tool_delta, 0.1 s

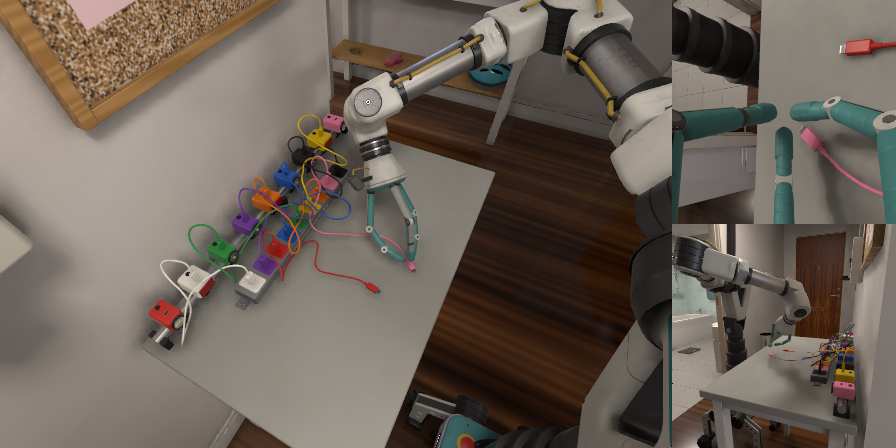R 118 622 405, 28 68 -68, -26 73 63, 13, tips 0 -13 198, 11 6 198, -11 6 198. Base. Camera 681, -3 79 62, 100 4 0

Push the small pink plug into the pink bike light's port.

R486525515499501502508t500497501i504502502m496502502 B500500500
